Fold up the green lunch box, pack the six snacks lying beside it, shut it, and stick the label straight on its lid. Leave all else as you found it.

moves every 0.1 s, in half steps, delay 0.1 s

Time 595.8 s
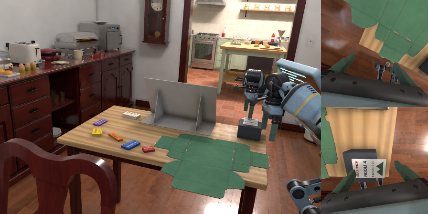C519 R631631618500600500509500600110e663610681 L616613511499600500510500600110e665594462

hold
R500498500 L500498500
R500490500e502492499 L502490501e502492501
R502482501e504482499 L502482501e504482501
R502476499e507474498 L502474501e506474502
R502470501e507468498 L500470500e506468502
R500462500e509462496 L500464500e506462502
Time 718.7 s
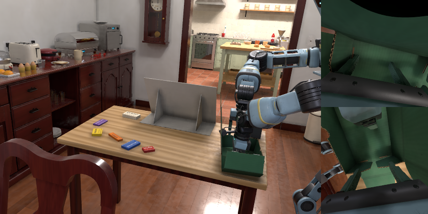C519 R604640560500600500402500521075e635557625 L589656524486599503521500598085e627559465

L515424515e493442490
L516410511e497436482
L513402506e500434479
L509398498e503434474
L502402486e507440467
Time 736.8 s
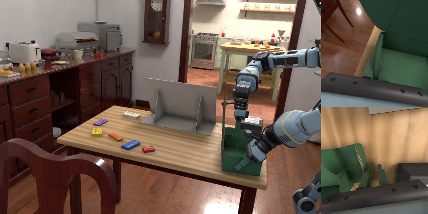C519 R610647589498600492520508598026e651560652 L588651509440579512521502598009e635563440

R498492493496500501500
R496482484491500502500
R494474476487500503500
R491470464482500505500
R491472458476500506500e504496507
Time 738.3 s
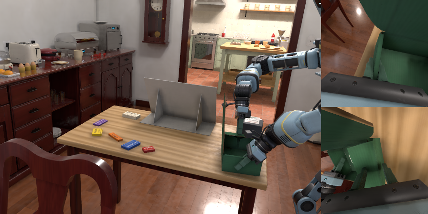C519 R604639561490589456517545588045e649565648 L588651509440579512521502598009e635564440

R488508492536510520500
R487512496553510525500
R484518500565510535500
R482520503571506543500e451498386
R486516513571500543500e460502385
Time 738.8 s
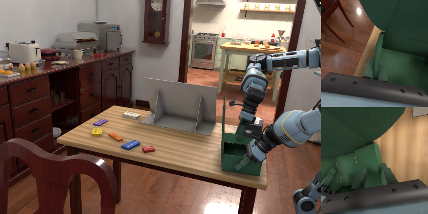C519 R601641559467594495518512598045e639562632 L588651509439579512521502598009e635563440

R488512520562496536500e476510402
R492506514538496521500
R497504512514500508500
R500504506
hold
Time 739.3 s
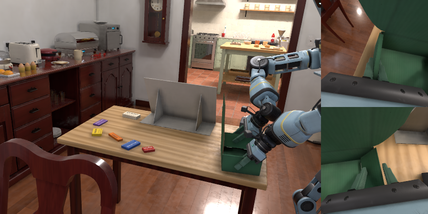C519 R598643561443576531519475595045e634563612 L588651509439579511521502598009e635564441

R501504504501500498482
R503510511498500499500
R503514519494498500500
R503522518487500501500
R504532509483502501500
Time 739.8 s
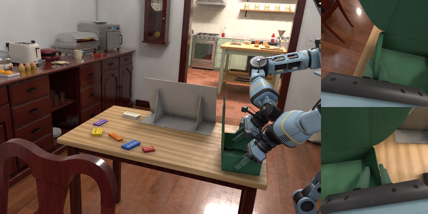C519 R598644562442576528518479596028e634564615 L588651509439579512521502598009e635564441

R503536505483500501500
R503534503484500500500
R501532502488502499500
R501532502494500498500e504514501
R501528504498500499500e503510497
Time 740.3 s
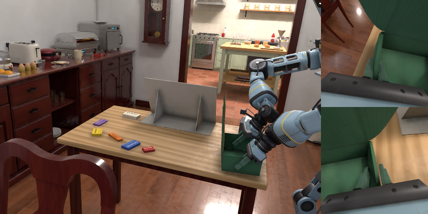C519 R599650562440578516519495598027e637569621 L588651509439579512521502598009e635564441

R501532504e505514495
hold
R500528506
hold
hold
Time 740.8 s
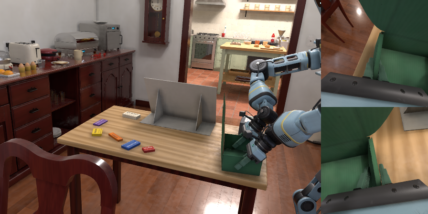C519 R599653562442580514519496598027e637569620 L588651509439579512521502598009e635564441

R500510508500500506473
R500502508498500506500
R500500508
R498502508
R496510499
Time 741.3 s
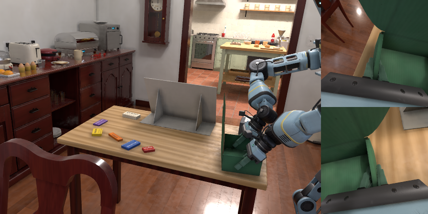C519 R599652563442580512519499598009e638569623 L588651509439579512521502598009e635564441

R498518501
R498522501
R498526501
hold
hold
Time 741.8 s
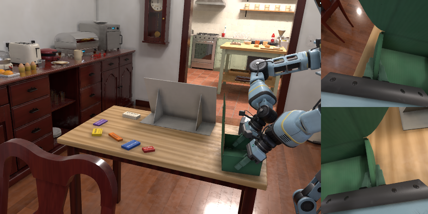C519 R599652563442580512519498598009e638569623 L588651509439579512521502598009e635564441

R498528501505500505515
R498530501
R498524501505500505493
hold
hold
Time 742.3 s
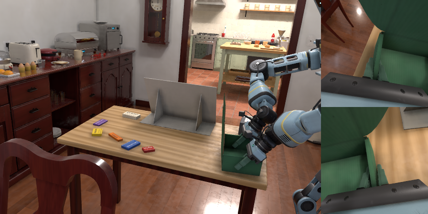C519 R599653563442581512518498598011e638569622 L588651509439579512521502598009e635564441

hold
hold
hold
R496524501504500507489
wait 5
R496526501504500507514
hold
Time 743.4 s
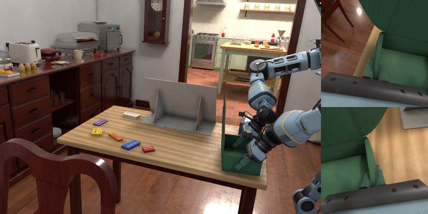C519 R599653563442581513519498598009e638569622 L589651509439579511521502598009e635564441

R496528501
R496528501504500507487
hold
hold
hold
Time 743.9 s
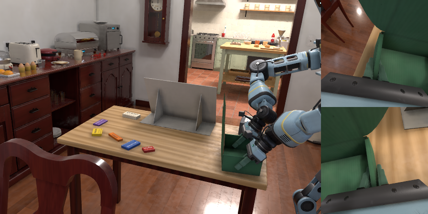C519 R599653563442581512518498598011e638569623 L589651509439579511521502598009e635564441

hold
R498526506513502506515
R499528510522502504500e492514462
R497528510520502504500
R498528506513502506500
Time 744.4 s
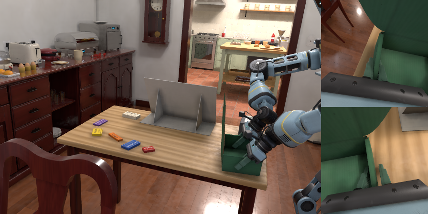C519 R600653564444581518518490598026e637569620 L589651509439579511521502598009e635564441

R497528503
R497526503
R495512496495502511500
R494496492486502513500
R495494495488502511500
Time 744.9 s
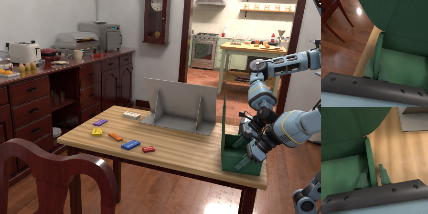C519 R599653563443580516518493598026e637569620 L589651509439579511521502598009e635564440

hold
hold
hold
hold
hold
R502506501
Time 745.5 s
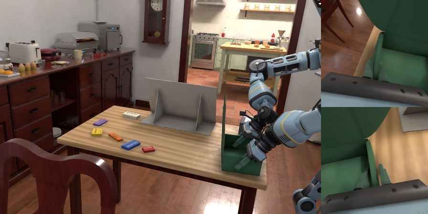C519 R599652563439578514519497598026e637569622 L588651509439579512521502598009e635564440

hold
hold
R502506501500500500474
hold
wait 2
R508494502502498501500 L509494498496498501500
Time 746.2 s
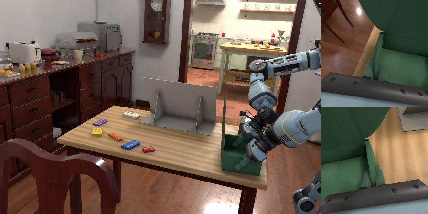C519 R599652563440579513519498598009e637569622 L588651509439579512521502598009e635564440

R519472507502494501500e498478514 L524472503496494501500
R525456513502490501500e499466525 L540458507496490501500
R533462516502488499500e504470530 L553464511496488501500
R537480517502488499500e506484529 L559480511494488500500
R539490517502488501500e509490527 L559492512494488500500
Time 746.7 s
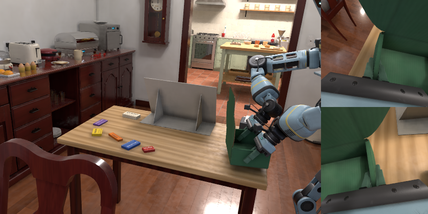C519 R605644566439578509512498599009e638564628 L599643511439579507514502599009e635562440

R535498514502488501500e508494523 L557502512496488501500
R528500510502488499500 L547502509496490501500
R521500508502492499500 L532504505494494498500
L514502502
hold
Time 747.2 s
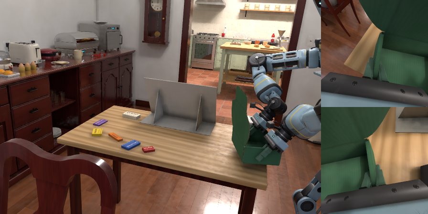C519 R613644569438579504503498600009e640562634 L611642514438579502505502600009e635566443

hold
R500500500 L499502498496500501500
R500500500504498501500
L500502500 B500501499
B500504495
B501508489
B502512483
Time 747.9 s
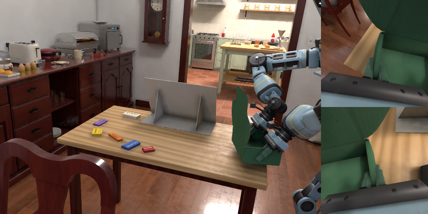C519 R613644569438578504503498600009e641562634 L611643514438579502505501600009e634567443

B502517477
L499502498 B502521472
B503524467
B504527464
B504530460
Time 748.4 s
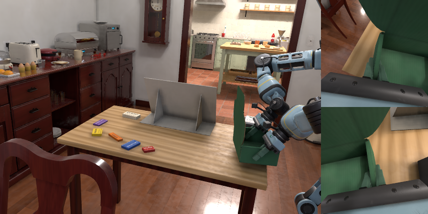C519 R615644569439578510513498599009e649562632 L607643515439579508515501599009e624567442

B504532456
B505534454
B505535452
B505536450
B506537450
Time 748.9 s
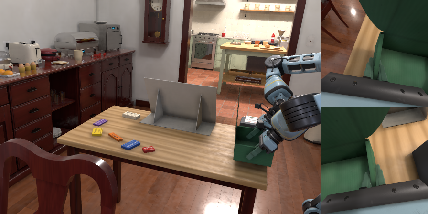C519 R618644570441578520530498595009e662562625 L601643517441579519532501595009e605567443

B506537450
B505536451
B505535452
B505534454
B504531457
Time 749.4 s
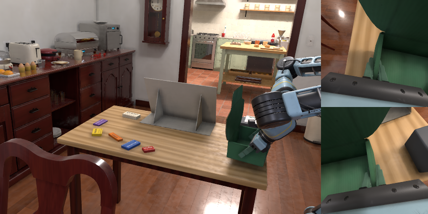C519 R621644569446578531547498588009e675563615 L595643520446579530549501587009e585567447

B504529461
B503526465
B503523469
B502519474
B502515479
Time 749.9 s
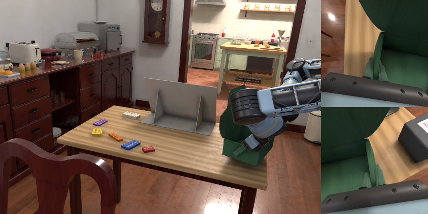C519 R624644568451578539560498580009e684563606 L591643524451579537561501579009e570567453

B501511484
B501508490
B500504496
B500501499
B500500498
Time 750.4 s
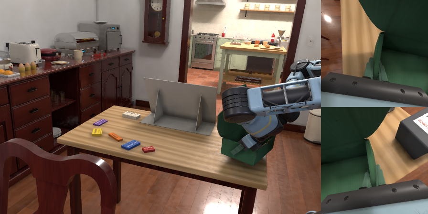C519 R624644568454578541564497577009e687562602 L589643525453579540566501575009e565567455

B500502497
B500503496
B501504495
B501505493
B501506492
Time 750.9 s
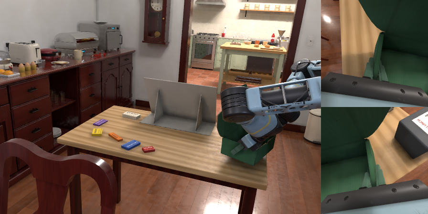C519 R625644568454578542565498576009e687563602 L589643526453579540566501575009e564567456

B501507491
B500507491
B500508490
B501508489
B501509488
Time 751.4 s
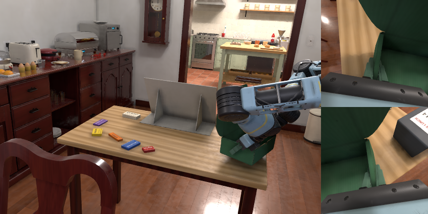C519 R626644567456578543567498574009e689563599 L588643527455579542569501572009e560567458

B501509487
B501510487
B501510486
B501510486
B502510486
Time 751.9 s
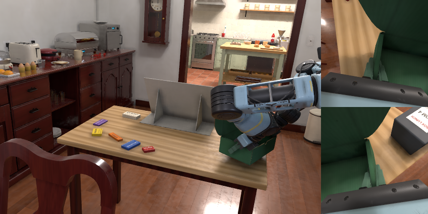C519 R626644567458578545571498570009e691563595 L587643528457579544573501569009e556567461

B502511486
B501511486
B501510486
B501510486
B501510486
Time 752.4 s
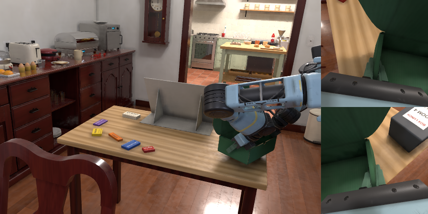C519 R627644567460578548575497566009e694563591 L586643530459579546576501565009e551567464

B501510487
B501509488
B501508488
B501508489
B501508490
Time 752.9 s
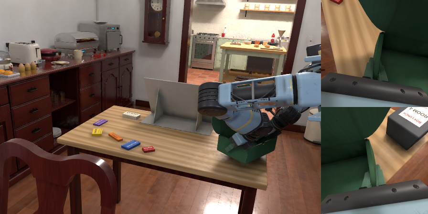C519 R628644566463578550578497563009e696563587 L585643532462579548579501561009e547567468

B501507491
B500506491
B500506492
B501505494
B501504495
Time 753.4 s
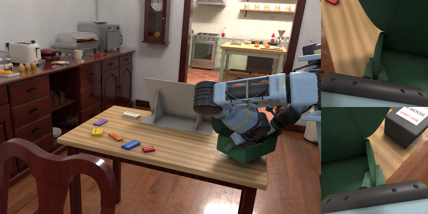C519 R629644566465578551580498560009e697563584 L584643533463579550582501558009e544567470

B500503496
B500502497
hold
hold
hold
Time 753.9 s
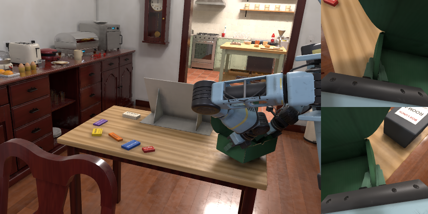C519 R629644565465578551581497559009e697562583 L584643533464579550582501557009e543567471

R500498500502500501500 L500500500500500500500
hold
hold
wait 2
R500500500
hold
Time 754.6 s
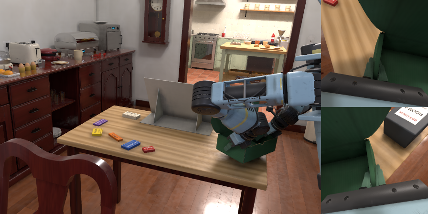C519 R629644565465578552581498559009e697563583 L584643533464578551582501557009e542567471

hold
hold
hold
L500500500500500500500
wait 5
B499503498
B497508496
B495513494
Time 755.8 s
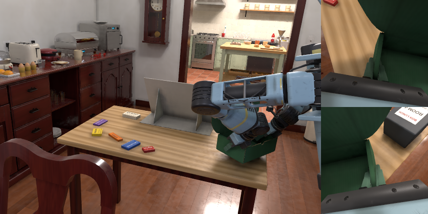C519 R629644565465578552581498558009e697563583 L584643533464578551582501557009e542567471

B493518492
B491521490
B490525488
B489528486
B488531484
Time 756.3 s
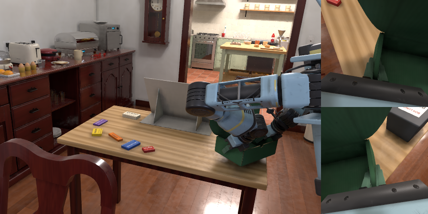C519 R626644557467578553583498556009e695563573 L580643527466578552584500554009e537567466

B487533484
B487535483
B486536482
B486537482
B486537482
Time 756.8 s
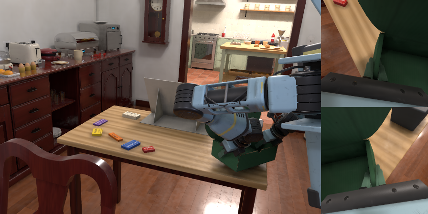C519 R621644543470578555587498550009e691563554 L574643516470578554588500548009e526567458

B486536482
B487534483
B487533484
B488531485
B489528486
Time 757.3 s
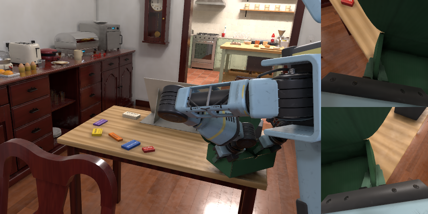C519 R615644529474578557590498544009e686563535 L566643505473578556591500542009e514567450

B490525488
B492521490
B493517492
B495513494
B497508496
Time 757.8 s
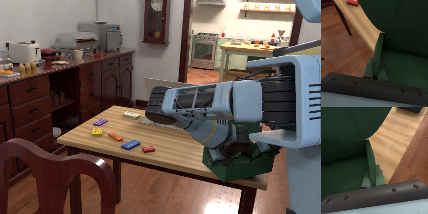C519 R610644520477578558592498540009e681563523 L560643498476578557592500538009e506567445

B499503498
B502503500
B507507501
B512513503
B518519504
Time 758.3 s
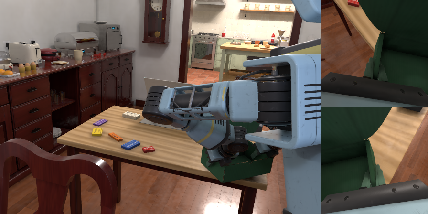C519 R608644519477578558592498540009e679563522 L558642497476578558593501538009e503567445

B523524505
B527528506
B530531507
B532534508
B533535508
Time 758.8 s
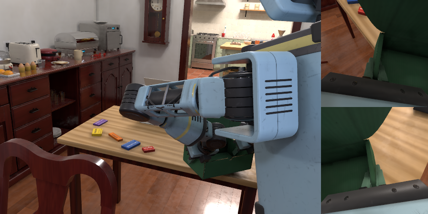C519 R588644525476578558591498541009e659563530 L538643503475578557592500540009e485567449

B533535508
B533534508
B532533507
B529530507
B525526506
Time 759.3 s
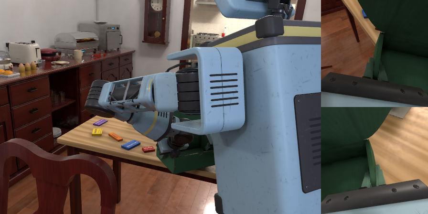C519 R559644533474578557590498544009e630563540 L510643509473578556590500543009e459567454

B521522505
B516517504
B511512503
B506506501
hold
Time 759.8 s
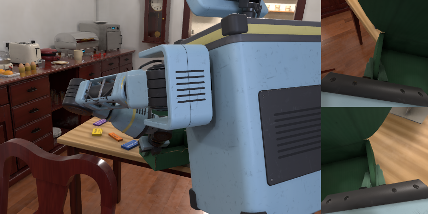C519 R542644538473578556589498546009e613563545 L493643513472578556590500544009e443567457

hold
hold
hold
hold
hold
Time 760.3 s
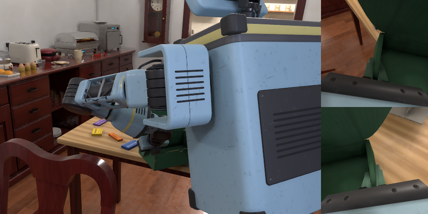C519 R542644538473578556589498546009e613563545 L493643513472578556590500544009e443567457

hold
B501500499
B507503491
B517508478
B529513463
